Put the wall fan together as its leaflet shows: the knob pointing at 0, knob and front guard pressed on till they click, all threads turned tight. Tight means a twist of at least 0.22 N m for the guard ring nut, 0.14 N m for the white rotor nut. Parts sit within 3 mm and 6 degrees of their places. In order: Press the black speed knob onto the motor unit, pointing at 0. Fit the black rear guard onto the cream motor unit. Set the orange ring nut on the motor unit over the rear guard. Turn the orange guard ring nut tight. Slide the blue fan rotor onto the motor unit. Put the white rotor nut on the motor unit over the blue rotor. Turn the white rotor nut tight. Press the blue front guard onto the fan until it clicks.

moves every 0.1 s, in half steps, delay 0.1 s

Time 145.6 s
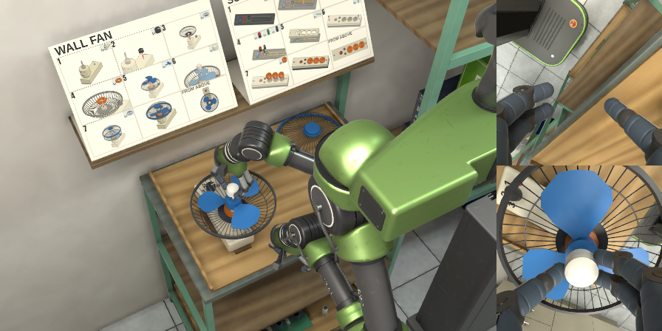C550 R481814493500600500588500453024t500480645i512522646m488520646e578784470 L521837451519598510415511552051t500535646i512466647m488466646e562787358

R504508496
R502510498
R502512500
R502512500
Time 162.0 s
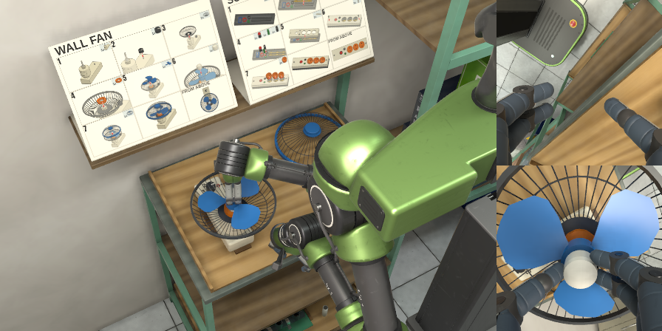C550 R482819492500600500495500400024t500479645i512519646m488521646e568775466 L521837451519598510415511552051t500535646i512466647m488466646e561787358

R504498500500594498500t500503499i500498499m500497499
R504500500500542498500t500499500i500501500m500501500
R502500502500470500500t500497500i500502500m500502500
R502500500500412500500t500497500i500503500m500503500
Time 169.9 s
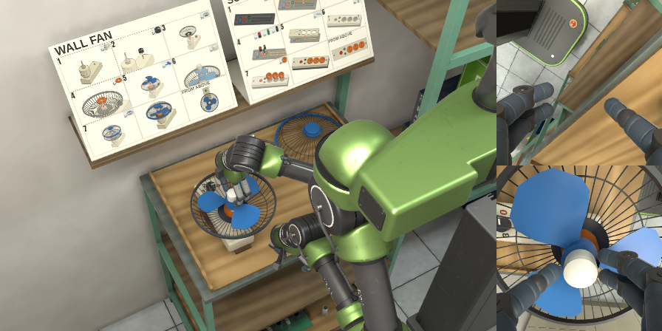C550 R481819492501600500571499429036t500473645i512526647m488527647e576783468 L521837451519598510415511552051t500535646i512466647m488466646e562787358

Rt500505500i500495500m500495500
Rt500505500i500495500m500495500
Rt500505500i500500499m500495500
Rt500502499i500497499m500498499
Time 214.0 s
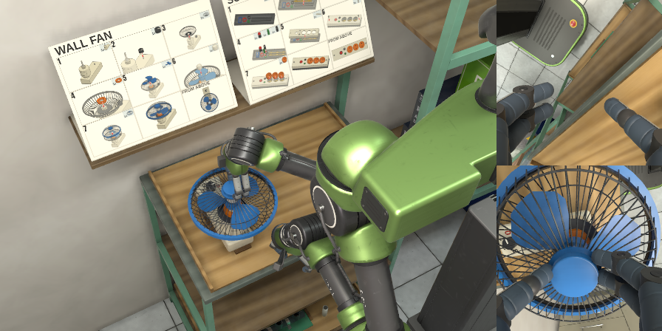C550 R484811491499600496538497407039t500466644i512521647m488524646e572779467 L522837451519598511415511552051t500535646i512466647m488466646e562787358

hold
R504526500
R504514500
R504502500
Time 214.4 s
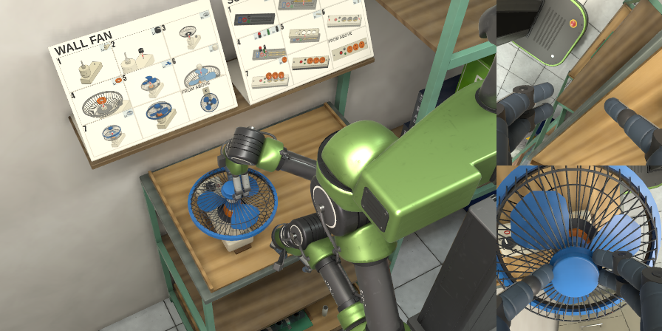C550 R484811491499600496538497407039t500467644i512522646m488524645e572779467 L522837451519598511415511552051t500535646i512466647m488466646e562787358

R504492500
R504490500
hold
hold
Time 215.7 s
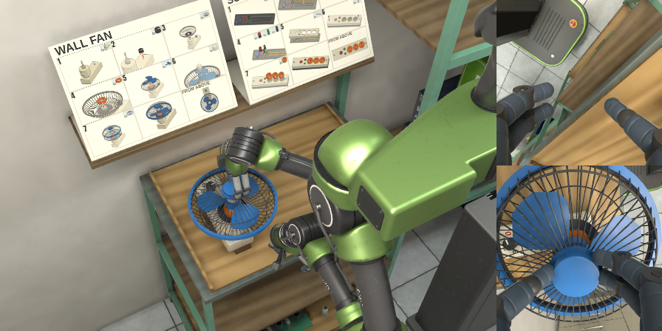C550 R484811492500600496538497407039t500467644i512522647m488525646e573780467 L521837451519598510415511552051t500535646i512466647m488466646e561787357

Rt500498500i500503500m500502500
Rt500497500i500504500m500503500
Rt500497500i500505500m500503500
hold
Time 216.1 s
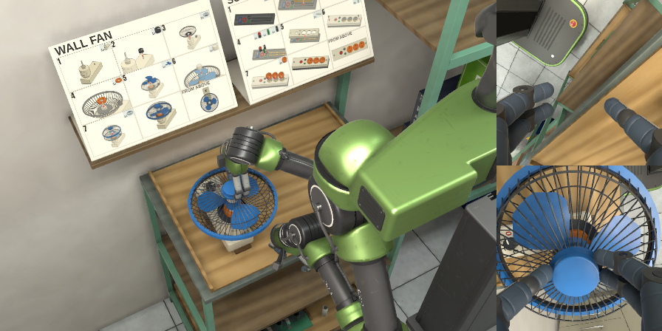C550 R484811492500600497538497407044t500464644i512524647m488528647e573779467 L521837451519598510415511552051t500535646i512466647m488466646e561787358

Ri500507500m500505500
Rt500501501i500508500m500505500
Rt500503501
R502496500t500502501
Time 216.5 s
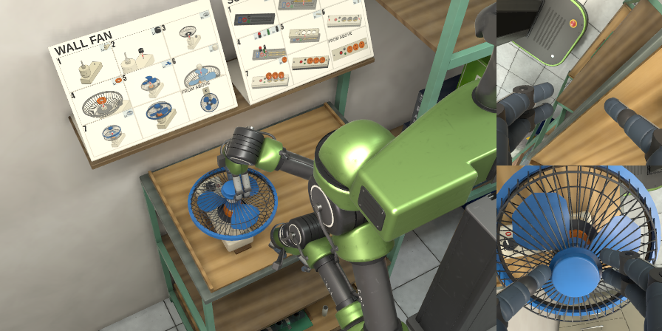C550 R484811492500600497538497407051t500463644i512530647m488532647e573779467 L521837451519598510415511552051t500535646i512466647m488466646e562787358

R502488500
R504478500
R510464499
R520458499500498500500
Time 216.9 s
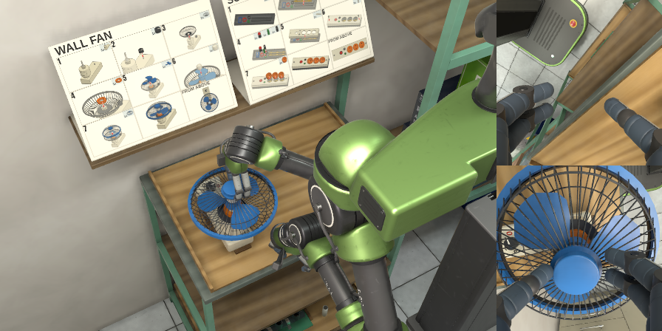C550 R484810492500600497538497407052t500464645i512534647m488534647e572779467 L521837451519598510415511552051t500535646i512466647m488466646e562787358

R540460498500494500500
R562470498500488498500t500496501i500504500m500505500
R590478497498482498500t500488501i500513500m500513500
R612480496498478498500t500487500i500513500m500513500
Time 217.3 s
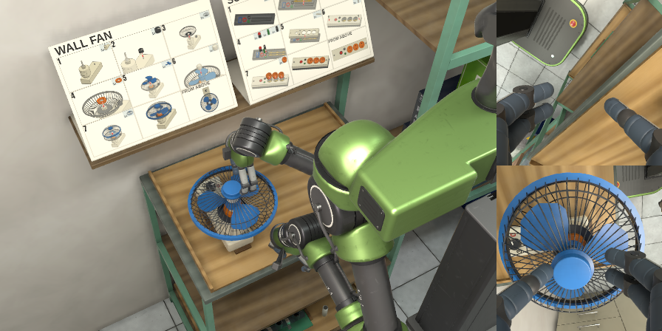C550 R489803492500600497540497409053t500464645i512535647m488535647e575781467 L521837451519598511415511552051t500535646i512466647m488466646e562787358

R632482498500474500500m500510500
R638482496500472500500
R620484495500476500500
R588488495500482500500
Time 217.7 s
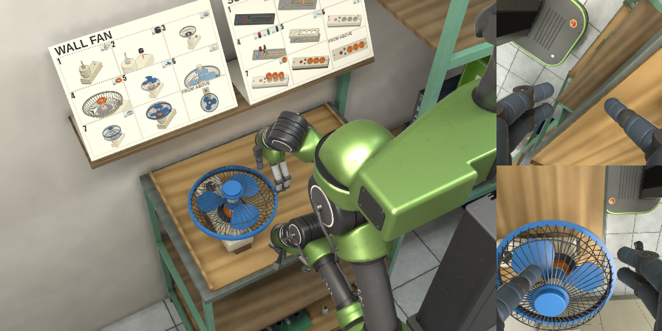C550 R509800491500600496553497415078t500452645i512547647m488547647e589792467 L521837451519598510415511552051t500535646i512466647m488466646e562787358

R550494497
R522498499
R506498500500498498500
hold
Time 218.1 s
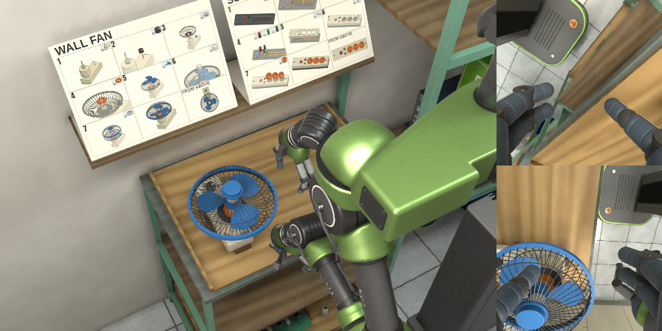C550 R521798491500600496560497420079t500451645i512547647m488548647e597796466 L522837451519598511415511552051t500535646i512466647m488466646e562787358

hold
hold
hold
hold
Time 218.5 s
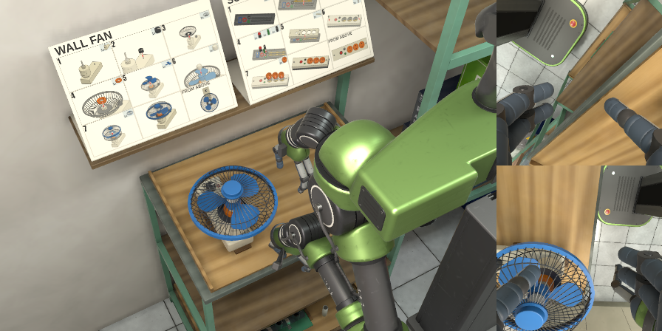C550 R521798491501600496560497420079t500451645i512547647m488548647e597796466 L521837451519598510415511552051t500535646i512466647m488466646e562787358

hold
hold
hold
hold
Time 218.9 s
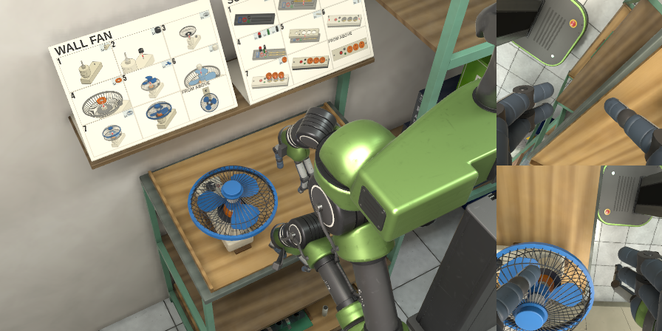C550 R521798491501600496560497420079t500451645i512547647m488548647e597796466 L521837451519598511415511552051t500535646i512466647m488466646e562787358

hold
hold
hold
hold
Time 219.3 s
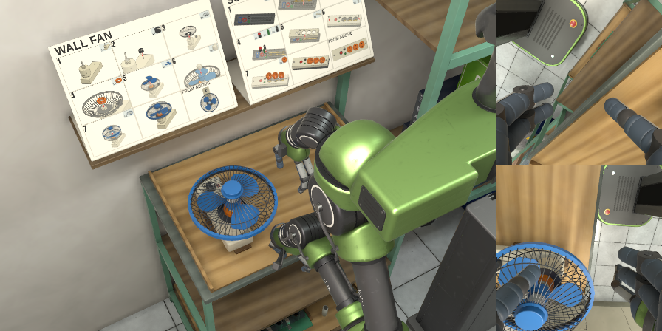C550 R521798491501600496560497420079t500451645i512547647m488548647e597796466 L521837451519598511415511552051t500535646i512466647m488466646e562787358

done
